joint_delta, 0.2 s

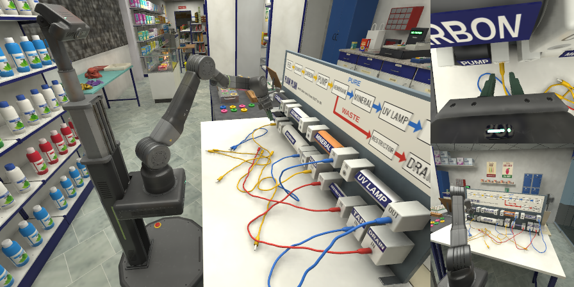R joints -38 50 55 -16 57 44, 688 341 124, 38 0 -93, 0 -100 0, 30. Torso joints 387. Base. Camera 305 -789 635, 4 86 -51, 100 -7 -5

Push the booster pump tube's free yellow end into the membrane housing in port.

R500489523490496531501 B500500500
